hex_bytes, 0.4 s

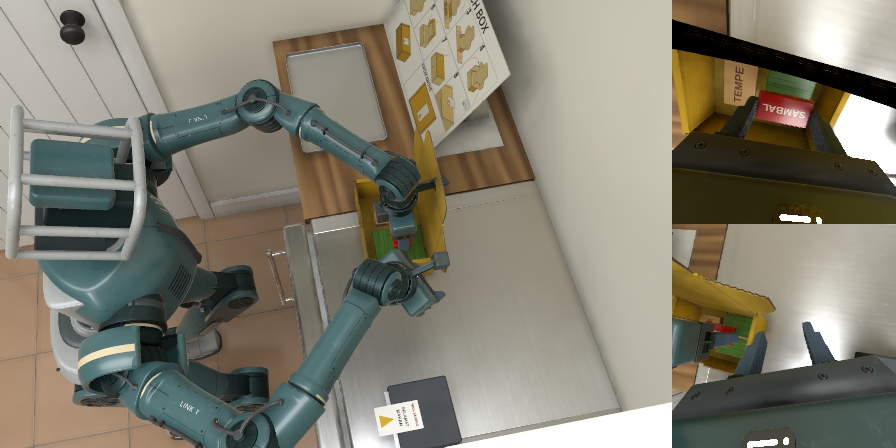R 135 1106 428, 48 82 30, 53 0 -85, 50. L 93 1178 573, 7 100 2, 15 1 -99, 69. Base. Camera 1262, -3 89 45, 100 3 0

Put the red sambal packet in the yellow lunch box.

8008008008008008008C97E48169DD7E87FF81164A800800800
